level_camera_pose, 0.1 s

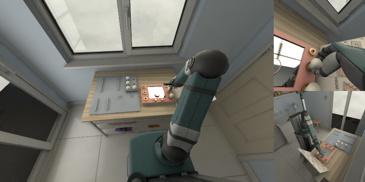R 315 676 564, 0 100 1, 32 -1 95, 32, tips 14 22 124, 24 69 125, 6 69 125. Base. Head -5 52. Camera 1528, 0 79 62, 100 0 0
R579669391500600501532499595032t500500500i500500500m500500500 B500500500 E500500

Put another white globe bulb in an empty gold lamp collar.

R579669391500600501532499595037t500497500i500503500m500503500
